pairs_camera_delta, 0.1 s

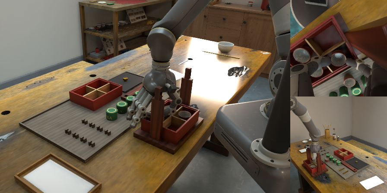R 44 69 939, -4 92 39, -94 10 -33, 38, tips 0 -32 158, 30 100 175, 0 29 160, -30 94 177. Base. Camera 567, 4 -88 -47

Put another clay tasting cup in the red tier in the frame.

position x=+0 y=+2 z=+1 rotation rx=+0.1 ry=-0.2 rz=-0.1 grip=-15 thumb thumb_x=+0 thumb_y=+4 thumb_z=-2 index index_x=+0 index_y=+0 index_z=+0 middle middle_x=+0 middle_y=-7 middle_z=-3 ring ring_x=+0 ring_y=+0 ring_z=+0 | base forward=+0 left=+0 turn_left=+0.0
